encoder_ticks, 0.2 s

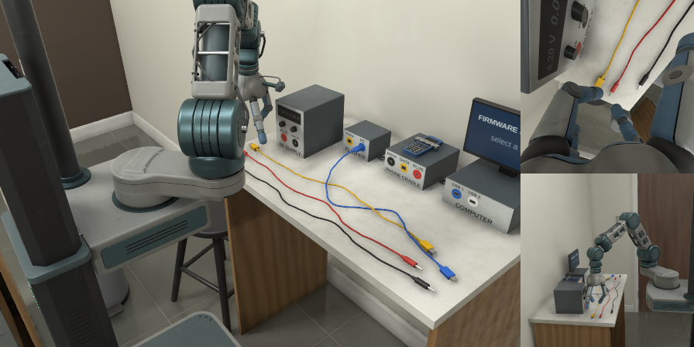R joints 49 -95 27 101 -4 47 -114, 448 182 99, 1 8 -100, -95 31 1, 25, tips 0 -22 157, 127 0 135, 0 22 157, -94 0 158. Torso joints 583. Base. Camera -217 -859 701, 47 71 -53, 81 -58 -5
2610,969,2360,3201,2004,2587,753,25,0,-22,157,127,0,135,0,22,157,-94,0,158,583,0,0,2048

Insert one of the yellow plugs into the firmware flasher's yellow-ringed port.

2609,978,2362,3191,1980,2562,691,25,0,-23,157,127,0,135,0,22,157,-94,0,157,583,0,0,2048
